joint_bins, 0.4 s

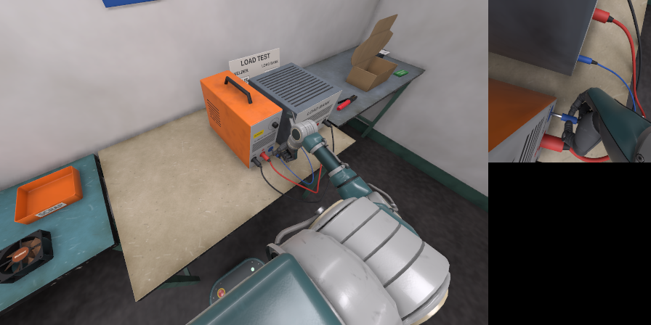R joints -8 45 14 98 48 -84 101, 439 -422 53, 35 59 -73, -6 -76 -65, 2, tips 17 34 107, 18 57 108, 6 44 63, -10 42 57, -22 42 52. Torso joints 767. Base. Head -32 55. Camera 113 -44 678, 49 -30 -82, -53 -85 0

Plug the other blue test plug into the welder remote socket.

134 128 124 124 127 127 128 0 128 128 128 128 128 128 128 128 129 128 128 129 128 128 128 128 128 128 128 128 128
